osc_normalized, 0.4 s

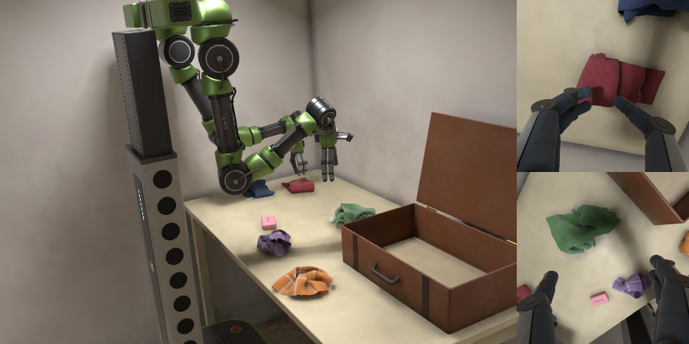R 436 -256 252, 7 0 -100, -67 -74 -5, 126, tips 0 -75 146, 12 74 147, -12 74 147. L 568 233 90, -1 -13 -99, 3 99 -13, 31, tips 0 24 145, 12 -23 146, -12 -24 146. Base. Camera -457 -1692 815, 38 87 -31, 90 -42 -9

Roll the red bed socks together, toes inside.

[0.000, -0.002, -0.001, 0.000, 0.000, 0.000, -1.00, 0.000, 0.000, 0.000, 0.000, 0.000, 0.000, 0.000, 0.000, 0.000, -0.003, -0.128, 0.081, 0.144, -0.002, 0.001, 0.51, 0.000, 0.000, 0.000, 0.000, 0.000, 0.000, 0.000, 0.000, 0.000, 0.000, 0.000, 0.000]
